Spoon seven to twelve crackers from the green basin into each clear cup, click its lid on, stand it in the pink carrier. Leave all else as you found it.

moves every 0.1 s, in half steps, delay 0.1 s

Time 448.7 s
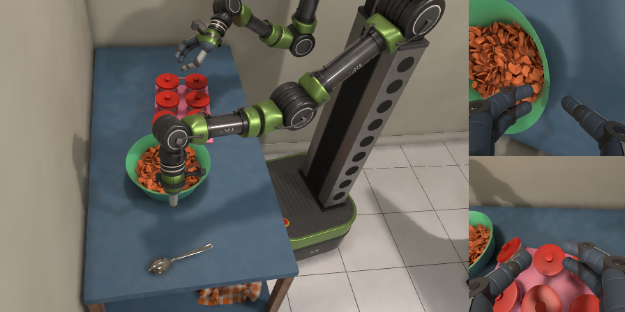C548 R482709538428564473465500594035t500473645i512526646m488526647e588713594 L483734423494594533516534407034t500526645i512475646m488475647e561679459

L501558518
L499554519500502500500
L499538513
hold
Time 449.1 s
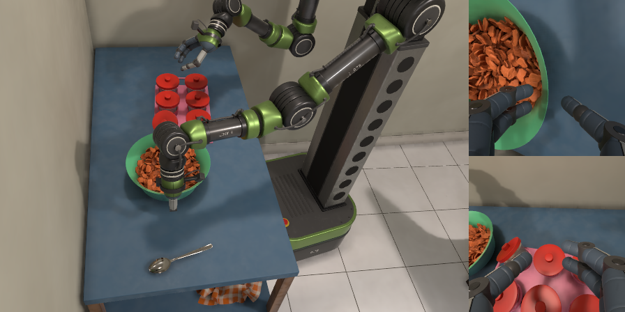C548 R482709538428564473465500594035t500473645i512526646m488526647e588713594 L483743426495594534515534407034t500526645i512475646m488475647e562680460

hold
L502498501t500496500i500503500m500505500
Lt500495500i500504500
Lm500505500
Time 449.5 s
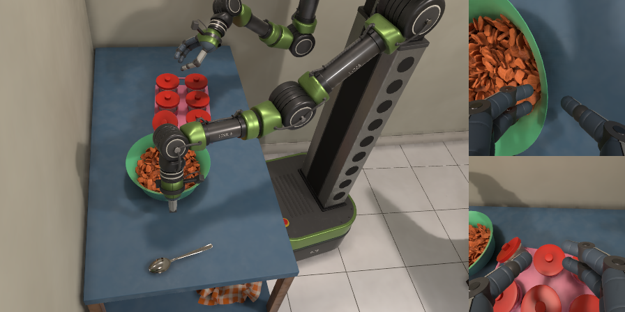C548 R482709538428564473465500594035t500473645i512526646m488526647e588713594 L483744426495594534515534407031t500525645i512476646m488476647e561680460

Lt500495500i500504500m500505500
Lt500495500i500504500m500505500
Lt500495500i500504500m500505500
Lt500495500i500504500m500505500
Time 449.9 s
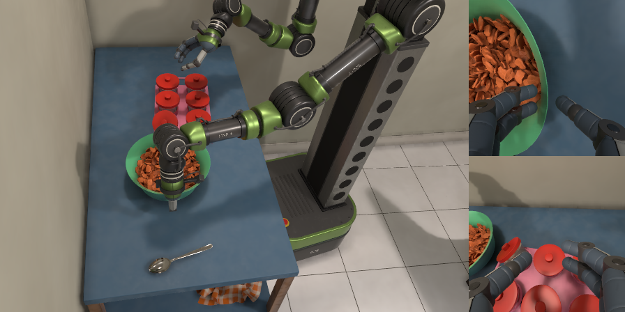C548 R482709538428564473465500594035t500473645i512526646m488526647e588713594 L483744426495594534515534407020t500519645i512481646m488482647e561680460

Lt500495500i500504500m500505500
Lt500495500i500504500m500500499
Lt500495500i500504500m500500499
Lt500495500i500504500
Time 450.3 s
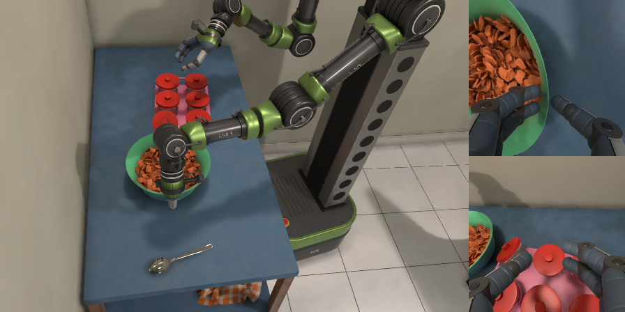C548 R482709538428564473465500594035t500473645i512526646m488526647e588713594 L483744426495594534515534407012t500513645i512485646m488484647e561680460

Lt500495500i500499500
Lt500495500i500499500
Lt500499500i500502500m500501500
Lt500496497i500507498m500505498
